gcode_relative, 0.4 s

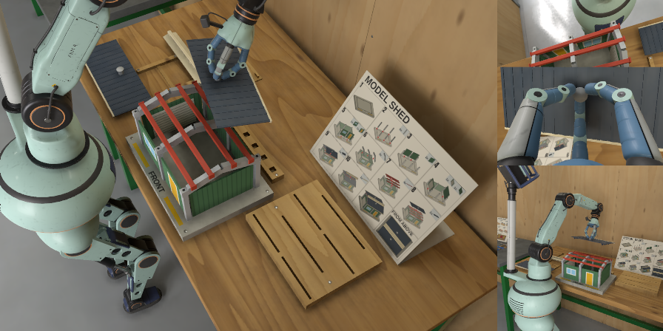R 381 -150 296, -54 -7 -84, 57 70 -42, 18, tips 0 -17 145, 15 8 145, -15 8 145. Base. Camera -35 -1023 1218, 30 51 -81, 87 -50 0

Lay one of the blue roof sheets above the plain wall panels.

G91 G1 X-28.7 Y-25.0 Z-25.1 A6.7 B4.6 C10.4 S3.2
